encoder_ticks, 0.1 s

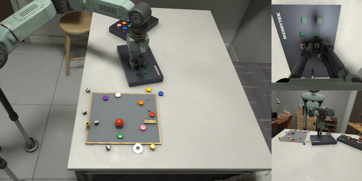R joints -51 101 86 85 79 95 47, 790 78 52, 0 0 -100, -99 -16 0, 22. Torso joints 575. Camera 649 -707 789, 13 64 -76, 99 -11 7
1467,3193,3028,3012,2953,3125,2578,22,575

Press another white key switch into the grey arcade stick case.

1468,3200,3023,3011,2947,3131,2577,22,575
